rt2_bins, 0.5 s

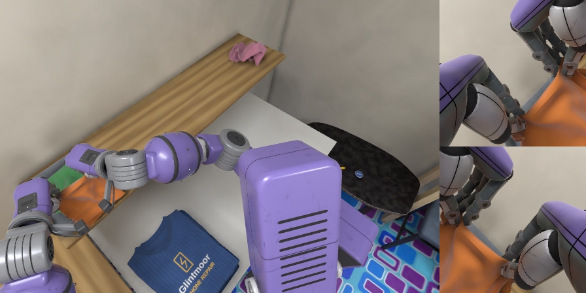R 607 120 1278, 45 7 -89, 83 33 45, 0, tips 17 37 123, 22 51 126, 4 48 126, -13 47 122. L 606 211 1276, 45 -6 -89, -84 32 -44, 0, tips 17 -35 124, 21 -50 125, 4 -43 124, -13 -47 122. Base. Camera 151 107 1826, 36 -42 -83, -75 -66 0

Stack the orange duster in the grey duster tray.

0 163 129 109 127 138 128 255 128 128 128 128 128 128 128 128 128 128 128 128 162 128 109 129 137 128 255 128 128 128 128 128 128 128 128 128 128 128 128 128 128 128
